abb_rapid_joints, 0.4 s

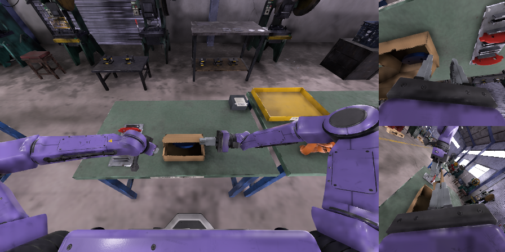R joints 111 33 22 101 -144 78 127, 456 -59 202, -1 100 1, 58 0 82, 2. L joints 108 61 57 133 -101 -74 79, 450 190 148, 43 -4 -90, 36 92 13, 44. Torso joints 817. Base. Head 0 50. Camera 126 0 708, 64 0 -77, 0 -100 0
T_ROB_R: MoveAbsJ [111.0,32.7,22.4,101.2,-143.6,77.7,127.1], vmax, fine, tool0;
T_ROB_R: g_MoveTo 1.8;
T_ROB_L: MoveAbsJ [107.7,60.8,56.7,133.1,-101.3,-73.9,78.9], vmax, fine, tool0;
T_ROB_L: g_MoveTo 43.8;
Set_torso [816.7];
Set_base [0.0,0.0,0.0];
Set_head [0.1,50.0];

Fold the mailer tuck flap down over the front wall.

T_ROB_R: MoveAbsJ [106.4,36.4,26.5,100.9,-146.9,74.0,109.1], vmax, fine, tool0;
T_ROB_R: g_MoveTo 0.3;
T_ROB_L: MoveAbsJ [112.9,57.2,60.7,123.5,-74.7,-79.4,46.1], vmax, fine, tool0;
T_ROB_L: g_MoveTo 55.8;
Set_base [-0.2,0.0,0.0];
Set_head [0.2,50.0];
